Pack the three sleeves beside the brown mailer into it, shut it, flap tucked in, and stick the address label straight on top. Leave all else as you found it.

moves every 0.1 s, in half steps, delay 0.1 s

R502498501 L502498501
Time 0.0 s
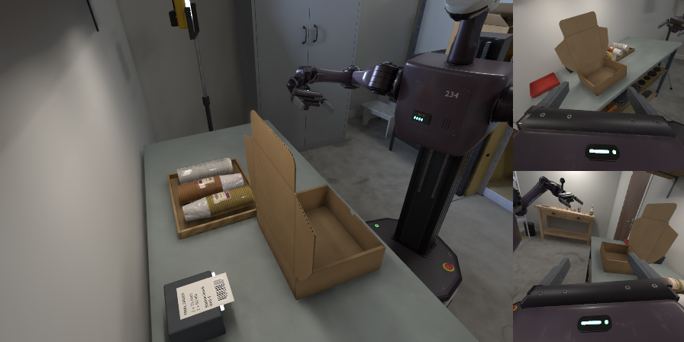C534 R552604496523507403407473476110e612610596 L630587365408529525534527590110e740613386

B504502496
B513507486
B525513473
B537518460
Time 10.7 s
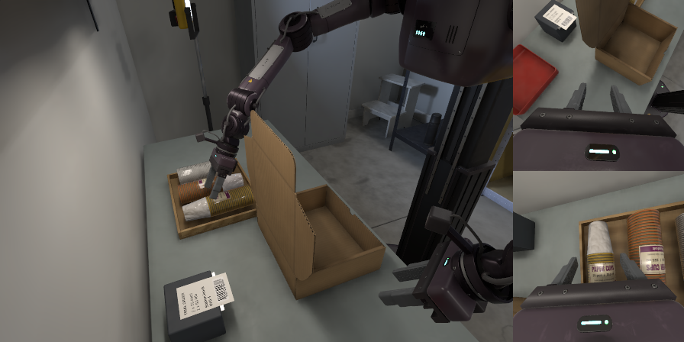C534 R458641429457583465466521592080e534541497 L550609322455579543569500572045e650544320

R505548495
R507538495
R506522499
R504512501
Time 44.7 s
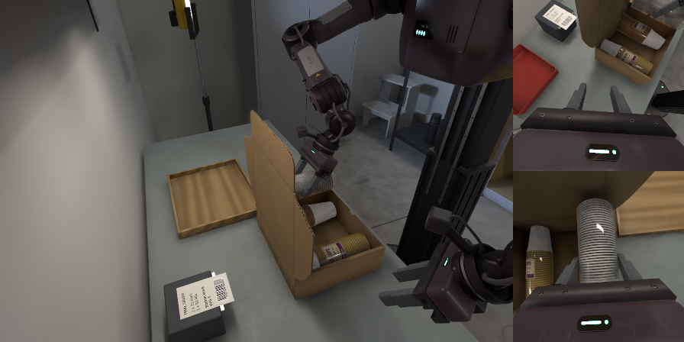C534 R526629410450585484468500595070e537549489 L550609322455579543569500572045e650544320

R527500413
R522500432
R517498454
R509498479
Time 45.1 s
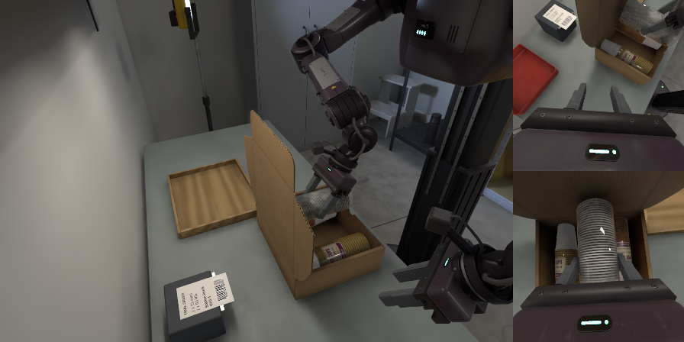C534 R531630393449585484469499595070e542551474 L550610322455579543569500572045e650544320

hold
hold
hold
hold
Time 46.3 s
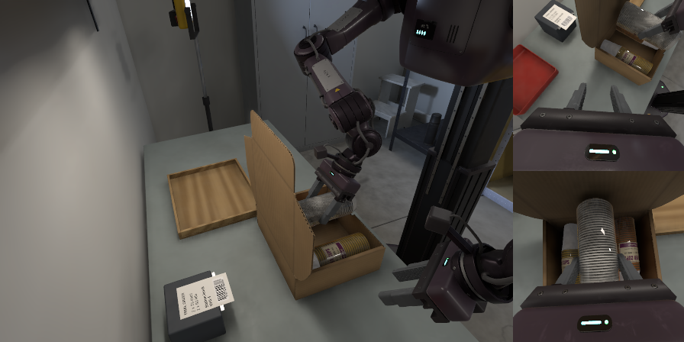C534 R531632390450585484468499595070e543551473 L550609322455579543569500572045e650544320

R482552497
R494564501
R502564502
R502554502
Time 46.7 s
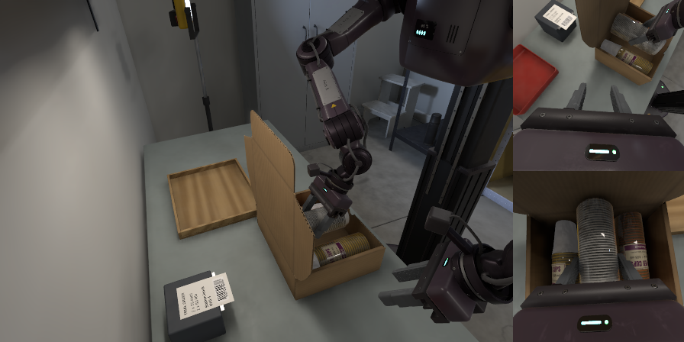C534 R528645390449585484469499595070e545553471 L549610322455579543569500572045e650544320

R502540502
R502528502498500500500
R500520502
R500512502500500500510
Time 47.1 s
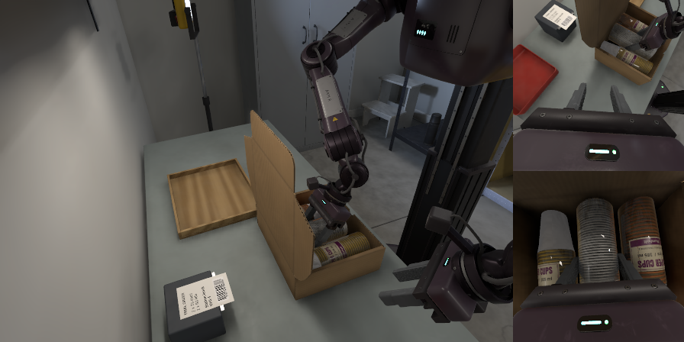C534 R527652389449585483469500595070e547555469 L550609322455579543569500572045e650544320

R502506502500500500504
hold
hold
hold
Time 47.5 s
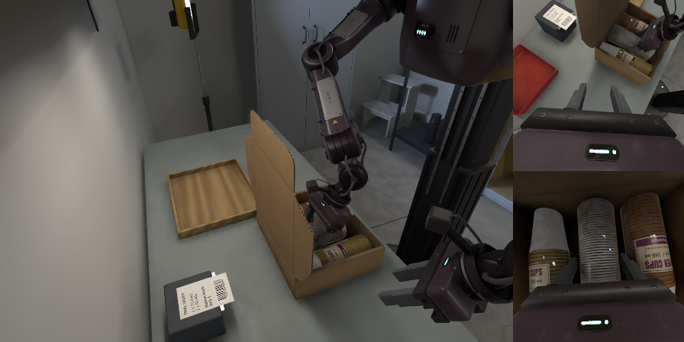C534 R528653389449585483469500595080e547556469 L550609322455579543569500572045e650544320

hold
hold
hold
hold
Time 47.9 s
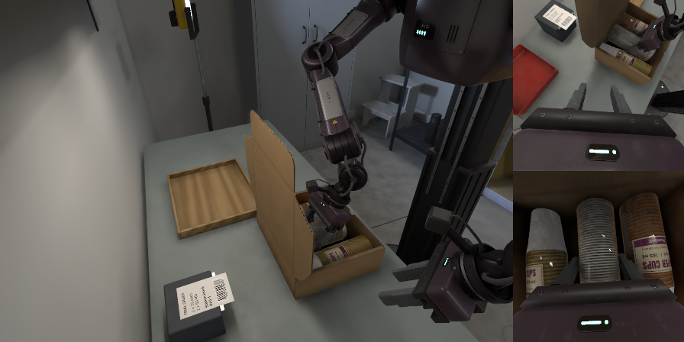C534 R528653389449585483469500595074e547556469 L549609322455579543569500572045e649544320

hold
hold
R504474503
R505448505
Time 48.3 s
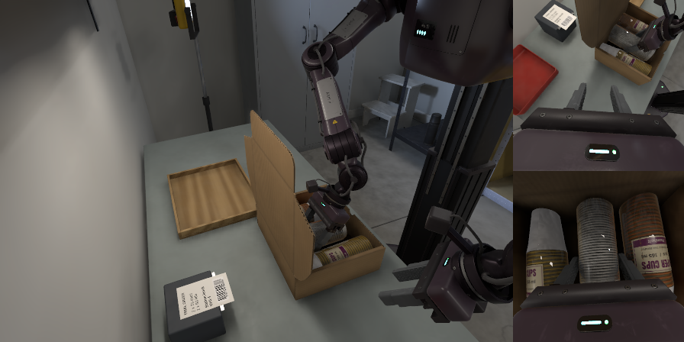C534 R528651389449585483469500595074e546555469 L550610322455579543569500572045e650544320

R505422507
R504408511500498500471
R494414527500488500500
R483432546500478502500
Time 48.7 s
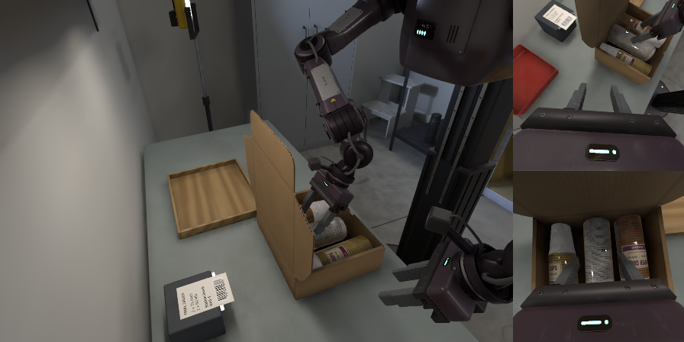C534 R528633392450585481465500594074e541550477 L550609322455579543569500572045e650544320

R475448563500470502500
R469458572500466500500
R469460574498464500500
R471460575498462500500
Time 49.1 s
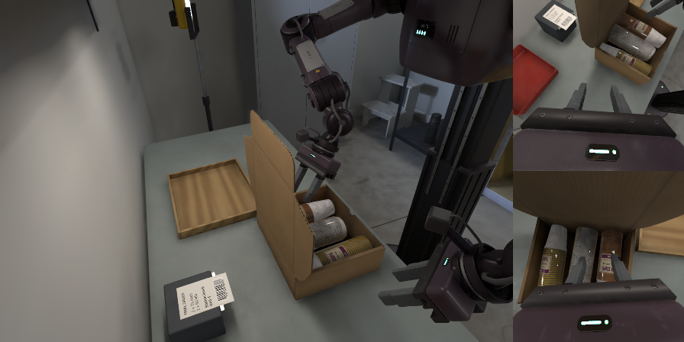C534 R521623406456584469443500582045e533537499 L549609323455579543569500572045e650544320

R473460575500462500500
R471460575500462500500e511442603
R471460575498462502500e524448600
R471460575498464502500
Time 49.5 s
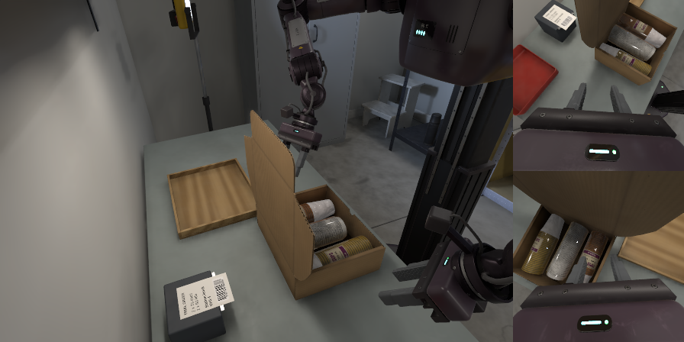C534 R515615423466583457422500562045e535524523 L550609322455579543569500572045e650544320

R471462577498464500500
R469462572500462500500 L499496504
R465462562500462500500 L483492508500504500500
R459462547502462500500 L464486511498508500500e446506496
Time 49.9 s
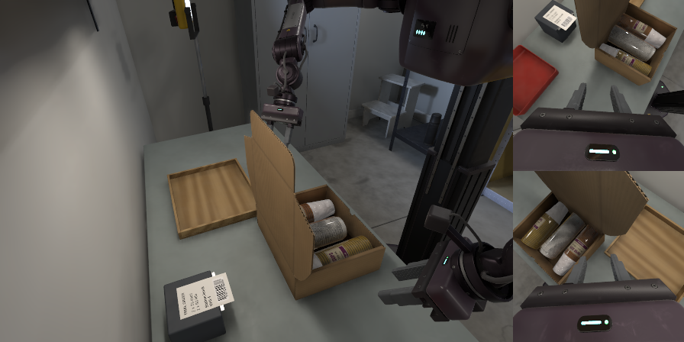C534 R508606438479583448407500538045e544518539 L548609323456579543570500572045e647545320

R450464525506464499500 L439480515498514498500e418496496
R443466506508464499500 L424474519498518498500e395490499
R437468487510466497500 L418470520496518497500e390478504
R438470479510468497500 L424470521496518497500e394464509
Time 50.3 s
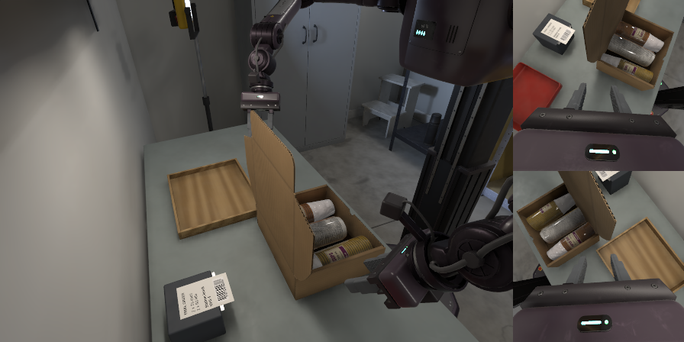C534 R495599440494586449401500511045e540512533 L532604327463580547578500562045e628543319

R453472479508474499500 L441474516498514500500e411464511
R470480486506484501500 L462480511498510500500e435474515
R489488494502492500500 L487486508e462486509
L499492506
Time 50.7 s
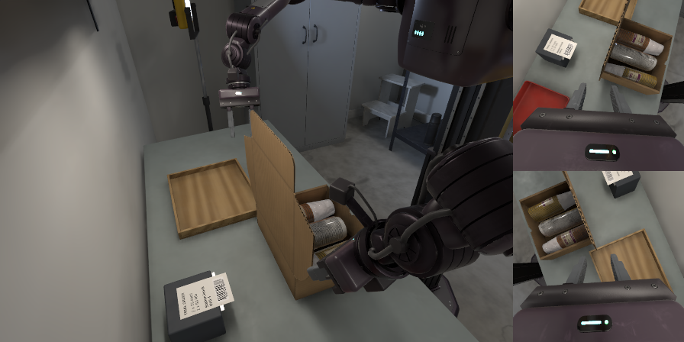C534 R487595436502588453400501497045e535508523 L522600329467581549583499556045e615537321

R504498503
hold
hold
hold
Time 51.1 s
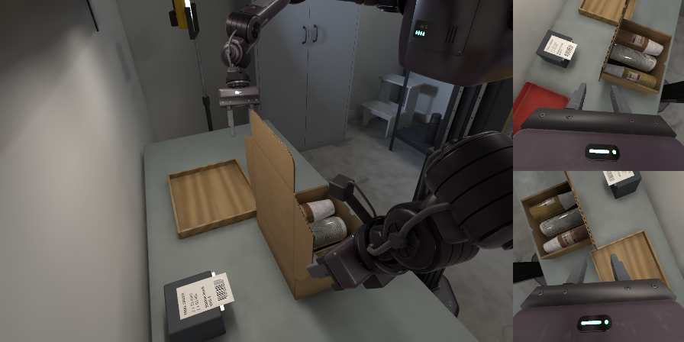C534 R487595436502588453400500497045e535509523 L523600329467581549583500556045e615537321

R502500502 L502500502
R502500502 L502500502
hold
R502500502
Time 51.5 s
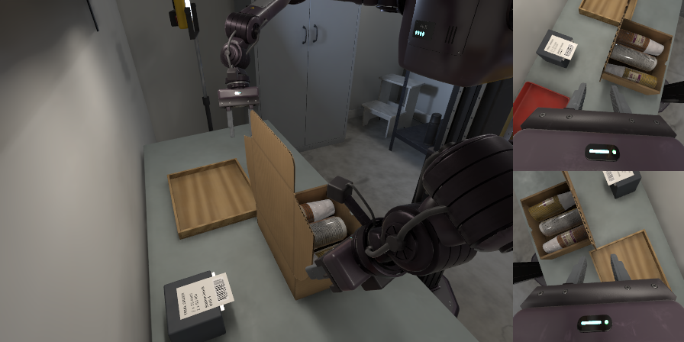C534 R487595436502588453400500497045e535509523 L522601329467581549583500556045e614537321

hold
hold
R507500497502492500500 L501500510498508500500
R509502491504482501500 L502502516496516499500e464482509
R510504485504476503500 L501506522496522499500e458472510
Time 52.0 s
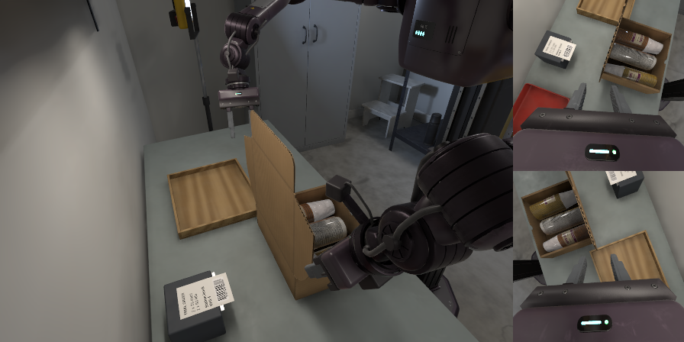C534 R488595435505589454400500490045e534508520 L522601330470582550586500551045e612535322

R512508484504476503500 L499508522496524499500e451474515
R516512476504486501500 L495510532e466490511
R517514466 L494514540498504500500e485498506
R519518464500504500500 L496518544498496500500e496506501
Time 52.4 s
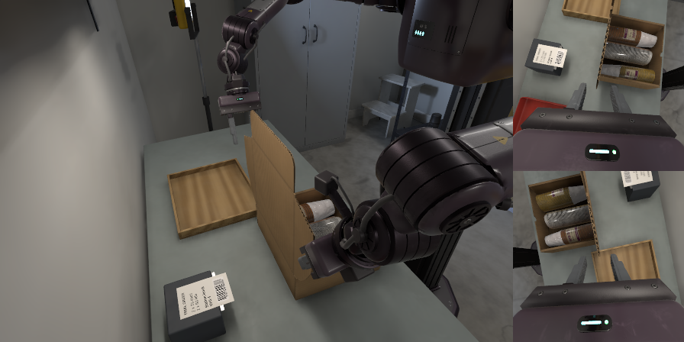C534 R490598429509590457402500479045e532508513 L520604336477583551591500541045e607532323

R517516468500506500460 L494516540500492500460e500508502
R511508479500506502460 L496510526500494500460e494498501
R505504491500502502460 L498502512500498500460
L501498506
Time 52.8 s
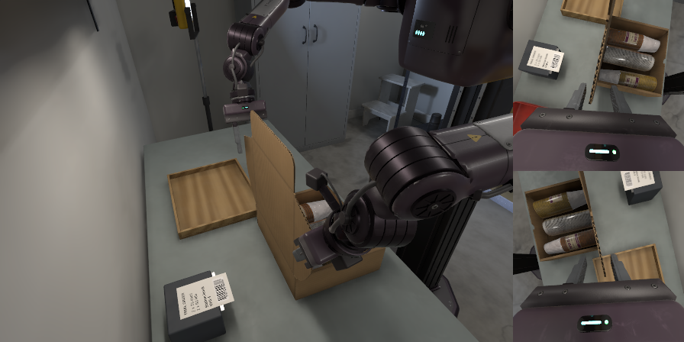C534 R492601423507590457402499482039e531510510 L519607342475583550590500545045e609532322

R501500504500500500461
L504498503500500500467
hold
L504498503
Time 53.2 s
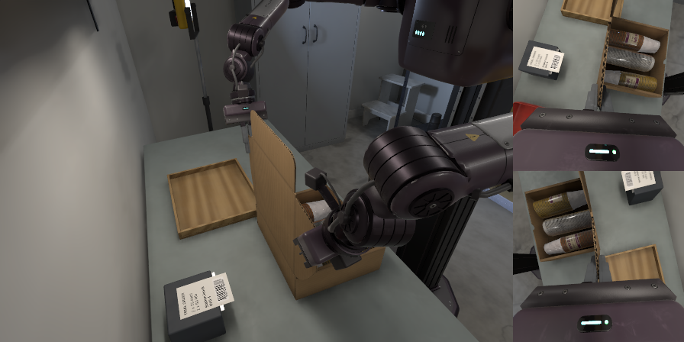C534 R492601423507590457402500482002e531510510 L519607342475583550590500544003e609532322

hold
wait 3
L506496503
hold
hold
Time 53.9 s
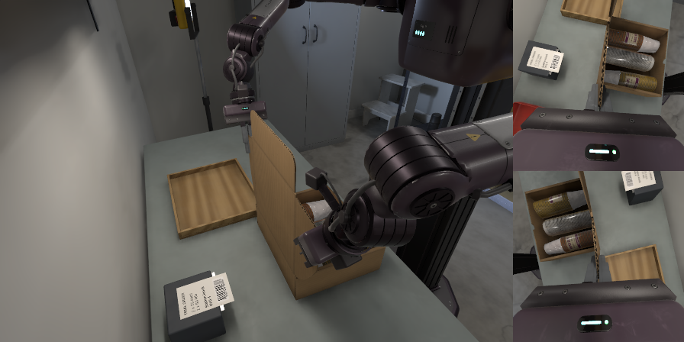C534 R492601423508590457402500482002e531510510 L519607342475583550590500544002e609532322

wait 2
Re498522498
Re495542503
R499498504e500544500
Re502542498
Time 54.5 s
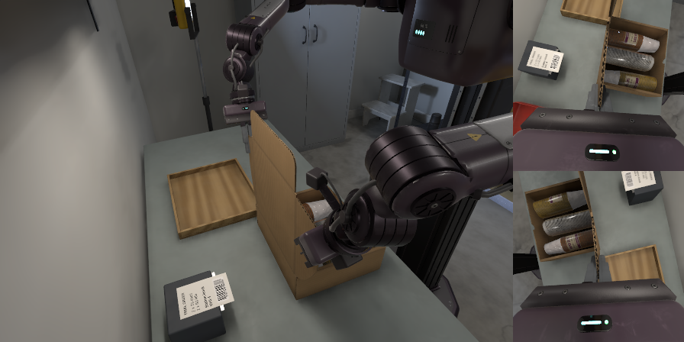C534 R492601423508590457402500482002e531516511 L519607342475583550590500544002e609532322

Re501546496
Re501546494
Re503544492
Re503542490
